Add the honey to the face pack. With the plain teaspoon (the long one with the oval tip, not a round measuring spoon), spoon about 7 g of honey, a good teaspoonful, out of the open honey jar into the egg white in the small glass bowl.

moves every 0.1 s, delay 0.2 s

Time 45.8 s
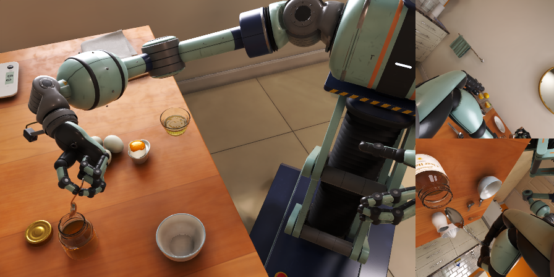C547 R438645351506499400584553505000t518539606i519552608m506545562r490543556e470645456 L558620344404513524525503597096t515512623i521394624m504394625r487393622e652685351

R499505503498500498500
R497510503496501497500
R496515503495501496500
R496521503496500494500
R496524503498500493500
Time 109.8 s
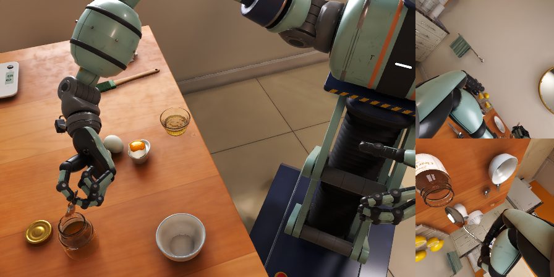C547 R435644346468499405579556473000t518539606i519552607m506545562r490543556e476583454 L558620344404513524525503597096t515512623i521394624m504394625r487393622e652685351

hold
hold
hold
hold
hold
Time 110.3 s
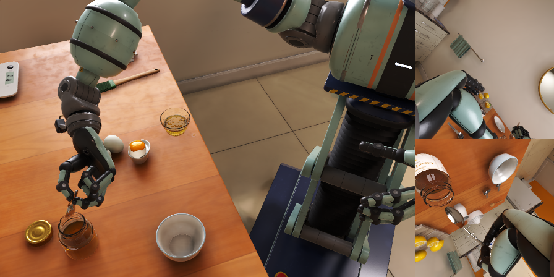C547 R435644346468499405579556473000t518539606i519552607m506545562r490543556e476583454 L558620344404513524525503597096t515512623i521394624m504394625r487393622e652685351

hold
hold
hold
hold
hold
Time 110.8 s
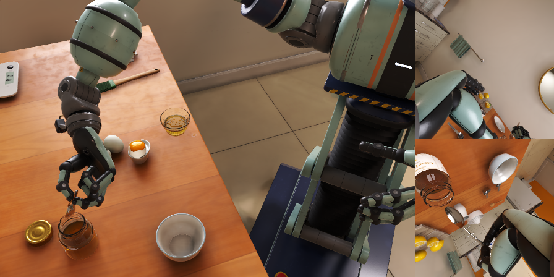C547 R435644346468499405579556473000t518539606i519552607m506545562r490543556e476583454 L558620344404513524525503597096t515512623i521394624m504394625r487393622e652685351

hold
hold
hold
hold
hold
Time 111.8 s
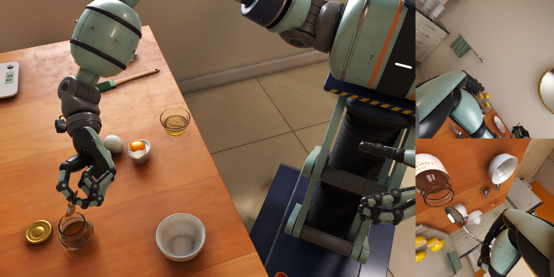C547 R435644346468499405579556473000t518539606i519552607m506545562r490543556e476583454 L558620344404513524525503597096t515512623i521394624m504394625r487393622e652685351

R498508503499501495500
R498512503498501494500
R497516504497500493500
R495520505497500493500e492524481
R495522505497500493500e493525481
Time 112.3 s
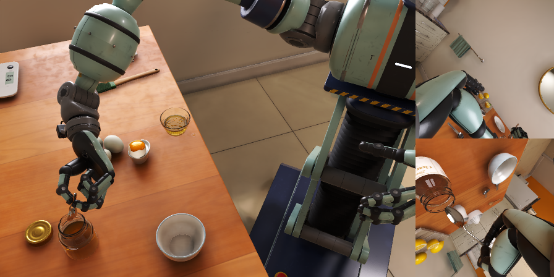C547 R435648346468499405582550472000t518539606i519552607m506545562r490543556e474587454 L558620344404513524525503597096t515512623i521394624m504394625r487393622e652685351

R497521504497500494500e493526481
R497520505498501496500e494524482
R498518504498501497500
R498517504498500498500
R498516504499500498500
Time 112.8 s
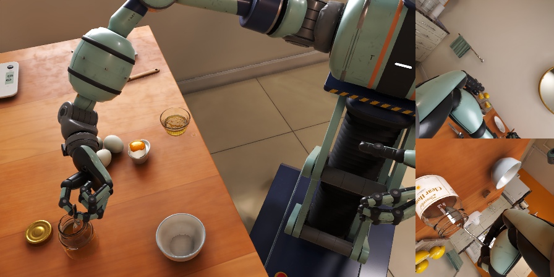C547 R432660348468499405587539470000t518539606i519552607m506545562r490543556e470597451 L558620344404513524525503597096t515512623i521394624m504394625r487393622e652685351

R499513503501500501500
R501508502502500505500
R502503501504500508500
R502500501505500509500
R502499501505500509500
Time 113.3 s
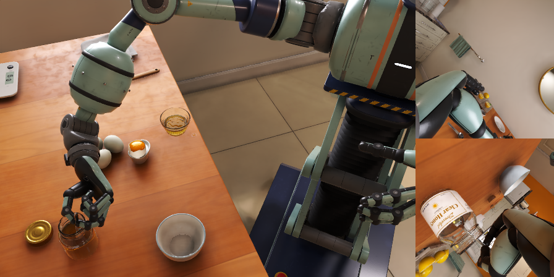C547 R431668348468498405587539470000t518539606i519552607m506545562r490543556e469603449 L558620344404514524525503597096t515512623i521394624m504394625r487393622e652685351

R503500501504500507500
R502499501503501505500
R501499502502501503500
R501498502
hold
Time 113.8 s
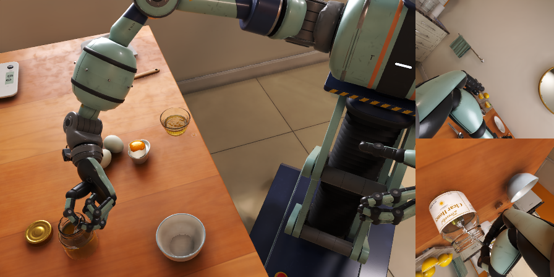C547 R432669348468501405581552473000t518539606i519552607m506545562r490543556e470599449 L558620344404513524525503597096t515512623i521394624m504394625r487393622e652685351

hold
hold
hold
R502497501501500503500
R504495500502500505500
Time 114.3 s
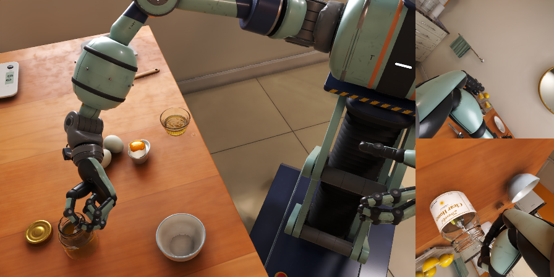C547 R432669348467501405580553473000t518539606i519552607m506545562r490543556e470599449 L558620344404513524525503597096t515512623i521394624m504394625r487393622e652685351

R508492498505499509500e505489484
R512489496508499514500e508481483
R517489493511500521500e511475483
R520491492513500525500
R520495492514500527500
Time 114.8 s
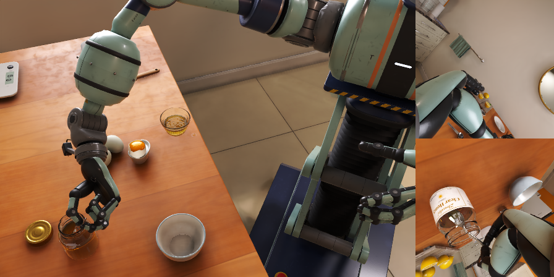C547 R434667346468503405572565478000t518539606i519552607m506545562r490543556e472593448 L558620344404513524525503597096t515512623i521394624m504394625r487393622e652685351

R517499493515500528500
R513504496515501529500
R509506498515500529500
R505509501515501528500
R502509502514501527500
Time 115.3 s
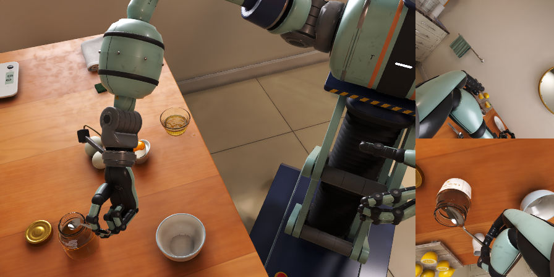C547 R443666342465510407531595498000t518539606i519552607m506545562r490543556e475585449 L558620344404513524525503597096t515512623i521394624m504394625r487393622e652685351

R500508502512501523500
R498505502509500519500
R498503503506500513500e503503476
R499501503504501507500
R500500503502501503500
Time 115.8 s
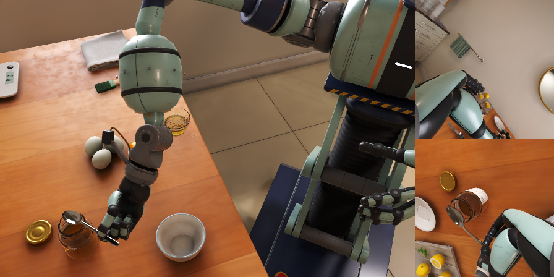C547 R444670341459514410487597521000t518539606i519552607m506545562r490543556e474588444 L558620344404513524525503597096t515512623i521394624m504394625r487393622e652685351

hold
hold
hold
hold
hold
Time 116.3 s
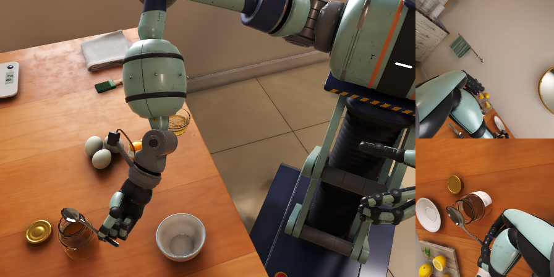C547 R444671342458514410481595524000t518539606i519552607m506545562r490543556e475588442 L558620344404513524525503597096t515512623i521394624m504394625r487393622e652685351

hold
hold
hold
hold
hold
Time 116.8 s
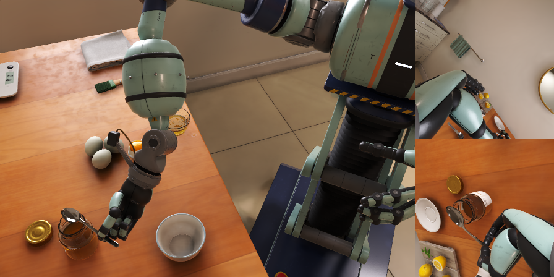C547 R443671342458514410481595524000t518539606i519552607m506545562r490543556e475588442 L558620344404513524525503597096t515512623i521394624m504394625r487393622e652685351

R500499502
hold
hold
R500499502
hold
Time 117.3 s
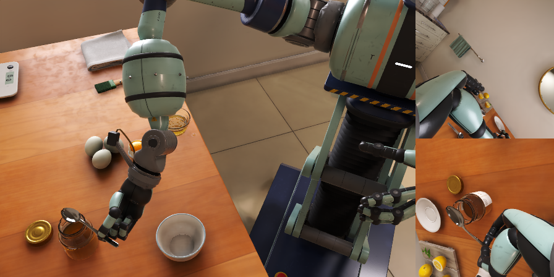C547 R443671342458514410481595524000t518539606i519552607m506545562r490543556e475588442 L558620344404513524525503597096t515512623i521394624m504394625r487393622e652685351

hold
hold
hold
hold
hold
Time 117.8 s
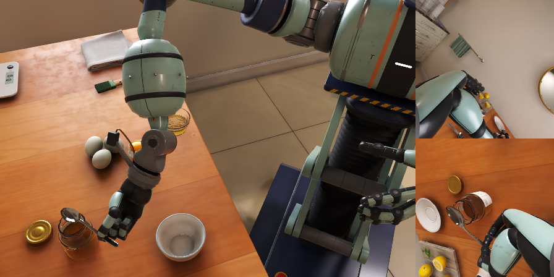C547 R443671342458514410481595524000t518539606i519552607m506545562r490543556e475588442 L558620344404513524525503597096t515512623i521394624m504394625r487393622e652685351

hold
hold
R501497502499500498500
R501493502496499495500
R500487502493498489500
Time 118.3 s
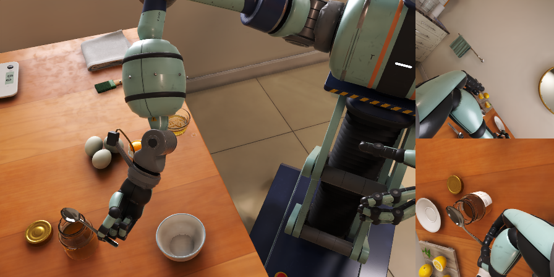C547 R443671342458514410481595524000t518539606i519552607m506545562r490543556e474588442 L558620344404513524525503597096t515512623i521394624m504394625r487393622e652685351

R500483502490498484500
R500478502487497478500
R499477503484497474500
R497474504483498472500
R494476505484499471500
